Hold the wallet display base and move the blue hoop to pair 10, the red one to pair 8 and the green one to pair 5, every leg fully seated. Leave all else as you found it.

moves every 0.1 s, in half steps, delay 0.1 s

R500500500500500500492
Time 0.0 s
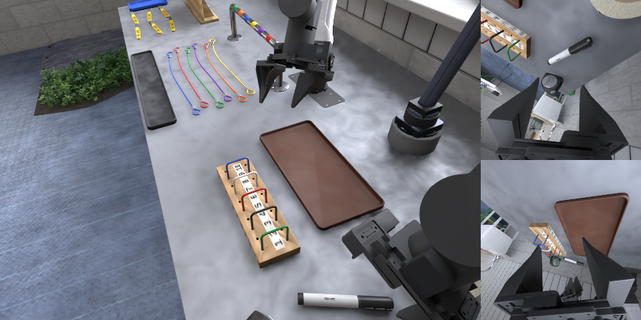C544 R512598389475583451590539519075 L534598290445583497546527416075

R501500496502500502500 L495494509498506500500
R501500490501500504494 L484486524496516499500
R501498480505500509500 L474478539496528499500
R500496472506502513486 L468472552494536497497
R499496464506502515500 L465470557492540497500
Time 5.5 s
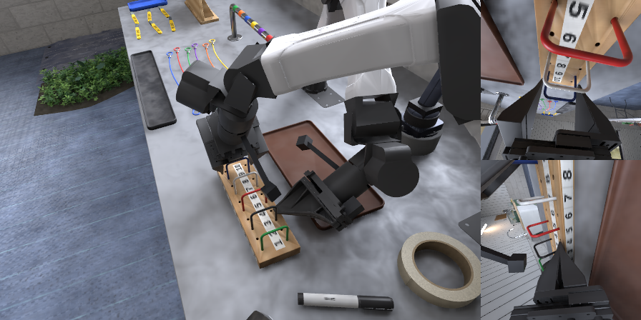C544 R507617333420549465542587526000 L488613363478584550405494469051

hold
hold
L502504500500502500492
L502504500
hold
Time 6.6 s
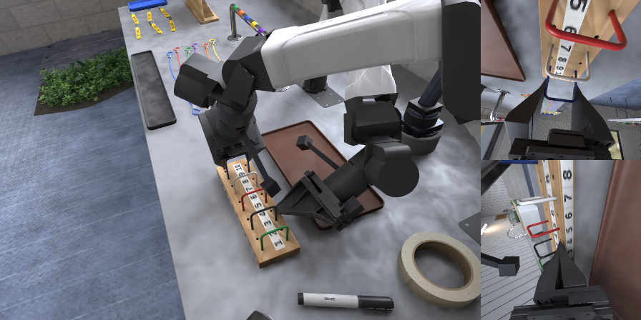C544 R507617333420549465542587526000 L488609363479584550405494469049

L490472537
L493498535
L499520518
hold
L500512502
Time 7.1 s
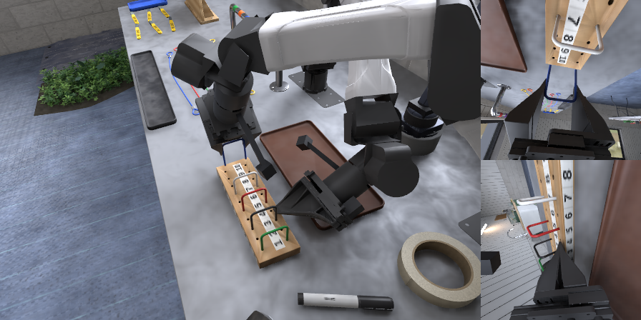C544 R507617333420549465542587526000 L487606369478584550405494470049

hold
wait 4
L498508500500500500500
L496508497500498502500
L498512498
L499510496
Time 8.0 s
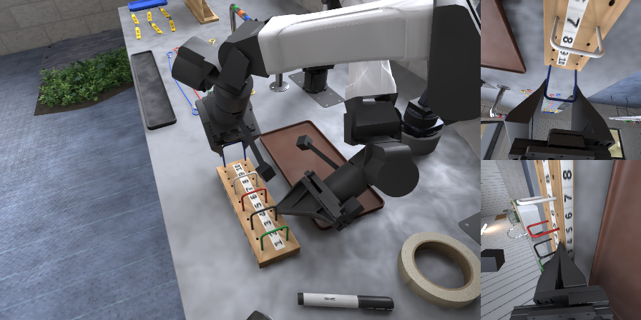C544 R507617333420549465542587526000 L486607368477583550405493469049

L496506497
L494506497502500502500
L496510497
L500514498
L500510498
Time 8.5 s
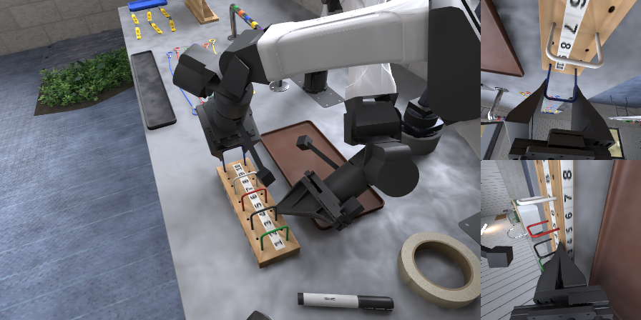C544 R507617333420549465542587526000 L486609368477583551405493469049

hold
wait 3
L505512495497500495500
L511514492495498493500
L510514487495498491500
L510516485493496491500
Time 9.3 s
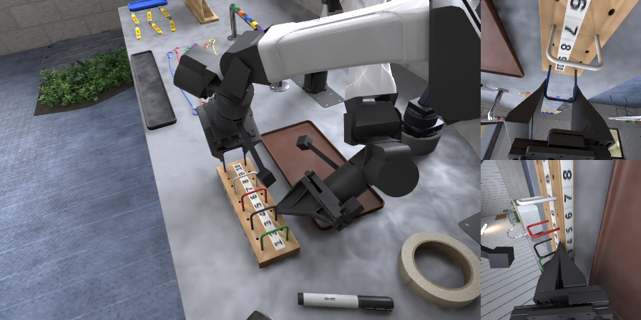C544 R507617333420549465542587526000 L486609368477583550405493469049

L516516488493498491500
L517518484493498491500
L520522487492498489500
L518524487
L512522486493498491500
L510522489495500493500
L511530496497500495500
L507540491
L512542488495498493500
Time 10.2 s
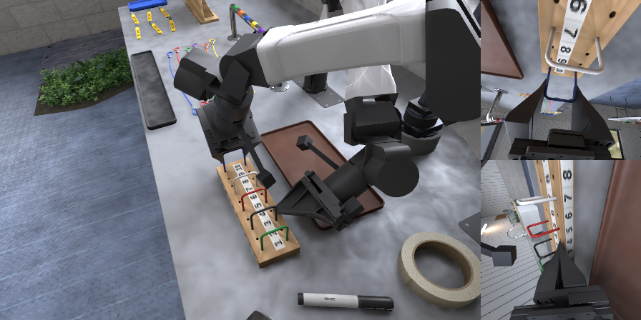C544 R507617333420549465542587526000 L486612368478584550405493469049

L516530490493500491500
L518528489
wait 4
L509514493497500495500
L502500498498500500517
L502498498
L499500496500500500500
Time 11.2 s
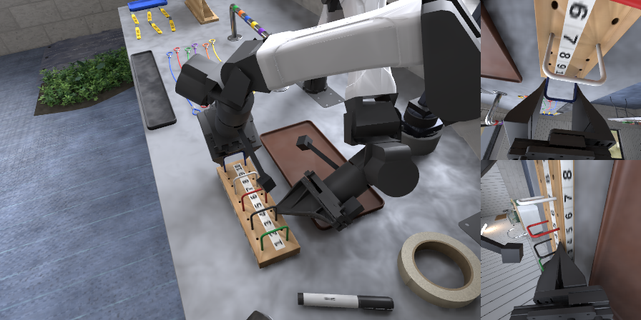C544 R507617333420549465542587526000 L486613368477584550405493469061

hold
L500494502
L502478500
L502456500
L499432494500500500500
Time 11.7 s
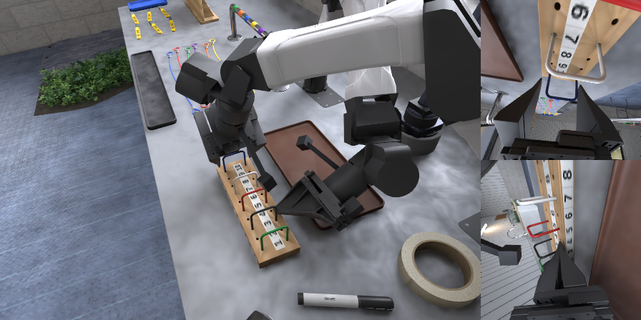C544 R507617333420549465542587526000 L487611368478584550405494469066

L500420484498500502500
L511438455494500501500
L525472417490500499500
L533494392488498496500
L537504392488498496500
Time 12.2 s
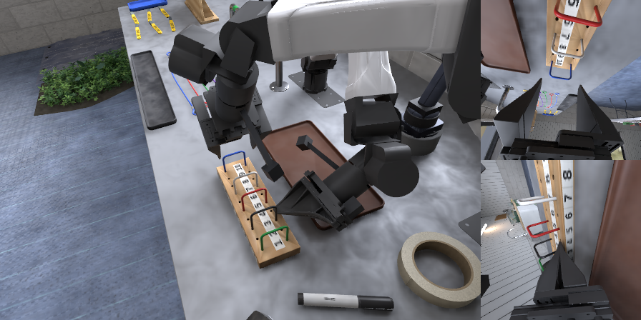C544 R507617333420548465542587526000 L489599357479586546405493469066

L531518416490500497500
L525534441492500499500
L511548467
L504554486498500500500
L499548496
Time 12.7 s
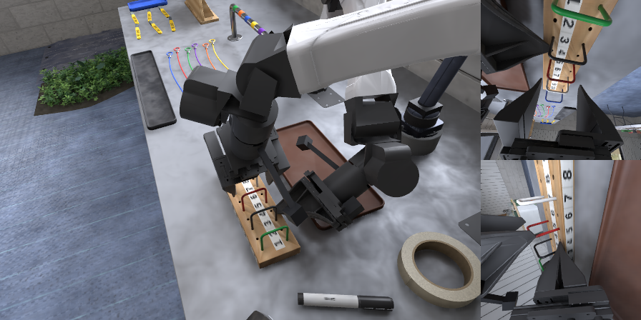C544 R507617333420548465542587526000 L495606341480590540405493469066

L498538498
L500524498
hold
hold
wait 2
L504510499
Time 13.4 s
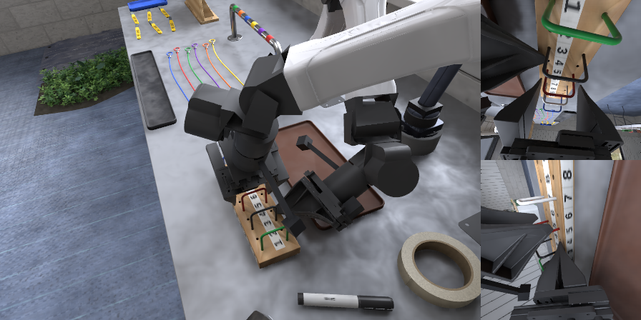C544 R507617333420548465542587526000 L495613341480589540405492469066

L506512499499500496500
hold
L503506496
hold
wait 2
L500502498500500500477
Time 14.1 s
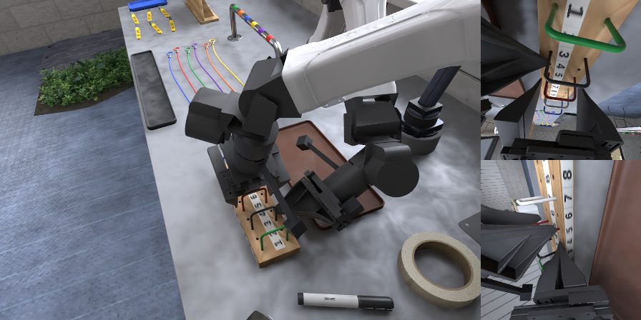C544 R507617333420548465542587526000 L495614341481590540405494469066

hold
hold
hold
hold
L500502500500500500492
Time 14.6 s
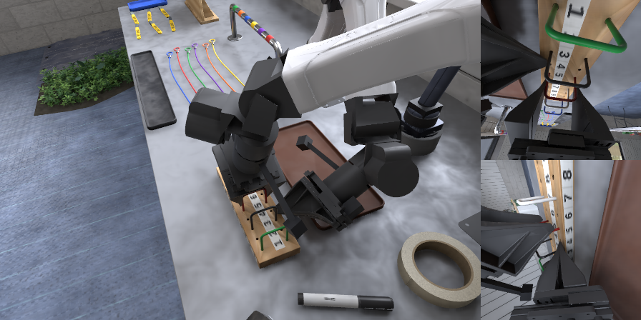C544 R507617333420548465542587526000 L496614341481590540405494469049

hold
L499502496500498500500
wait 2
L500490500
L500476500
L500460498
L499446496
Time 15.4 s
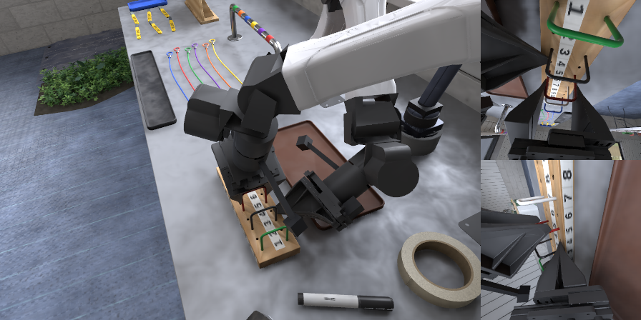C544 R507617333420548465542587526000 L495612341481590540405494469049

L500426500
L499414504
L489426533
L481448562
L476488581502500500500
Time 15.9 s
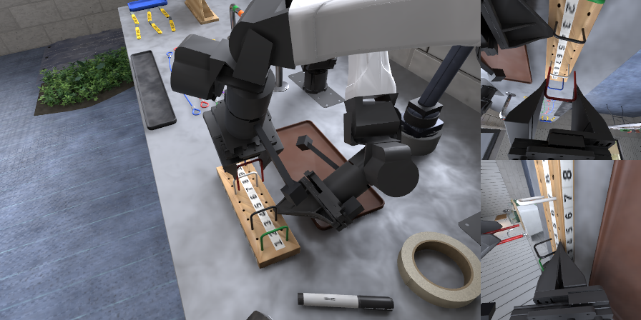C544 R507617333420548465542587526000 L495597343481590540405494469049

L480524576
L489552549
L495562519
R511568518 L499552506
L499538504
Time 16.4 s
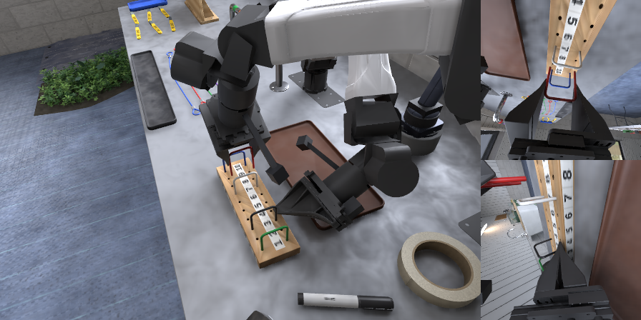C544 R507617333420548465542587526000 L491604357481589541405494469049

L496518499
hold
L500502502
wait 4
L499506496
L497512493498502500500
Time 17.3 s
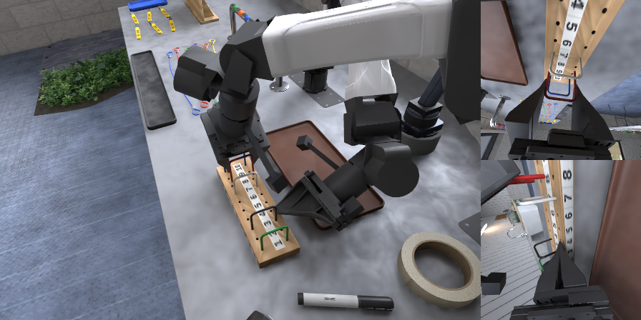C544 R507617333420548465542587526000 L490607357481589541405494469049

L499516496
L497516495
L497516495
L499516496
L499518496
